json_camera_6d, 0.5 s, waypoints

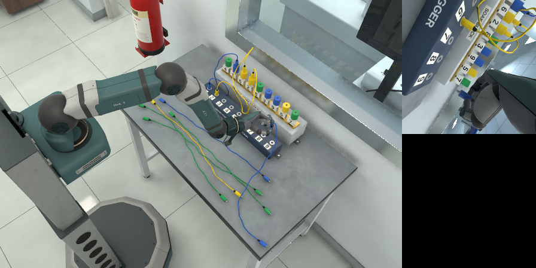R 289 -23 1429, 92 39 -4, 36 -79 49, 2, tips 18 34 106, 19 58 108, 7 45 63. Base. Camera 2125, -1 -57 -82
{"arm": {"position": [0.289, -0.023, 1.429], "rotation": [-0.160, 0.468, 0.869, 0.360, -0.792, 0.493], "gripper": 0.002, "thumb": [0.018, 0.034, 0.106], "index": [0.019, 0.058, 0.108], "middle": [0.007, 0.045, 0.063]}, "base": [0.000, 0.000, 0.000]}

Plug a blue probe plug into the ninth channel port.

{"arm": {"position": [0.310, 0.012, 1.478], "rotation": [-0.109, 0.518, 0.848, 0.359, -0.775, 0.520], "gripper": 0.000, "thumb": [0.018, 0.040, 0.103], "index": [0.020, 0.052, 0.105], "middle": [0.007, 0.045, 0.064]}, "base": [0.000, 0.000, 0.000]}
